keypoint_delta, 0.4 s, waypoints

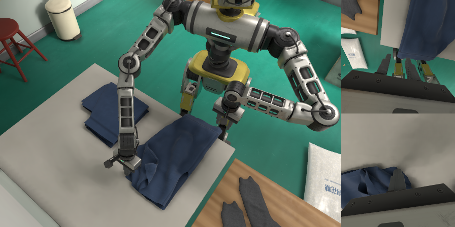R -165 1036 406, -9 98 -19, -80 4 60, 0. L 239 895 567, 0 100 -1, -80 1 60, 40. Base. Camera 1052, 2 82 57, 100 -2 0

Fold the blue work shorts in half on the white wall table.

R493503502501500500501500500 L500500500
